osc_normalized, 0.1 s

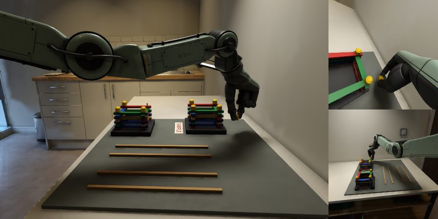R 869 297 79, 0 0 -100, 85 53 0, 3, tips 20 41 149, 22 72 151, 8 54 76, -14 52 67. Base. Camera 605 -366 284, 2 96 -26, 100 -3 -2

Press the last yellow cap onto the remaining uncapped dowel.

[0.001, 0.000, 0.051, 0.000, 0.000, 0.000, 1.00, 0.000, 0.000, 0.000, 0.000, 0.000, 0.000, 0.000, 0.000, 0.000, 0.000, 0.000, 0.000, 0.000, 0.000, 0.000]
